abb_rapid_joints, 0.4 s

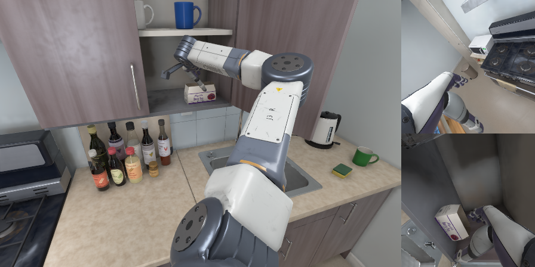R joints 42 120 -46 77 59 -61 25, 241 -886 535, -34 -49 -80, 58 -78 23, 90, tips 15 -6 124, 21 99 126, 4 99 125, -13 100 121, -27 98 105. L joints 128 37 -83 75 89 -97 38, 585 219 688, 0 0 -100, -100 0 0, 96, tips 15 12 123, 21 -106 124, 4 -106 125, -13 -107 122, -28 -104 102. Torso joints 928. Base. Head -78 30. Camera 68 -89 755, 18 -85 -50, -98 -20 0
T_ROB_R: MoveAbsJ [41.5,119.5,-45.7,77.3,59.3,-61.1,25.4], vmax, fine, tool0;
T_ROB_R: g_MoveTo 90.2;
T_ROB_R: Set_thumb [14.9,-6.1,124.2];
T_ROB_R: Set_index [21.0,99.0,125.8];
T_ROB_R: Set_middle [3.8,99.2,125.2];
T_ROB_R: Set_ring [-12.7,100.1,121.4];
T_ROB_R: Set_little [-27.4,98.4,105.5];
T_ROB_L: MoveAbsJ [127.7,36.8,-83.5,74.6,88.8,-96.9,37.8], vmax, fine, tool0;
T_ROB_L: g_MoveTo 96.0;
T_ROB_L: Set_thumb [15.1,12.0,123.1];
T_ROB_L: Set_index [21.1,-105.7,124.2];
T_ROB_L: Set_middle [4.0,-106.2,125.3];
T_ROB_L: Set_ring [-12.5,-106.9,121.5];
T_ROB_L: Set_little [-28.1,-104.4,102.2];
Set_torso [928.1];
Set_base [0.0,0.0,0.0];
Set_head [-78.4,29.8];

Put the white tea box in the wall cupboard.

T_ROB_R: MoveAbsJ [47.4,129.2,-50.6,96.3,59.7,-66.2,34.6], vmax, fine, tool0;
T_ROB_R: g_MoveTo 90.3;
T_ROB_R: Set_thumb [14.6,-6.6,124.5];
T_ROB_R: Set_middle [3.7,99.6,125.9];
T_ROB_R: Set_ring [-12.6,100.2,121.4];
T_ROB_R: Set_little [-27.6,99.8,105.2];
T_ROB_L: MoveAbsJ [127.8,36.6,-83.5,74.4,88.7,-96.9,37.8], vmax, fine, tool0;
Set_base [-0.1,0.1,0.0];
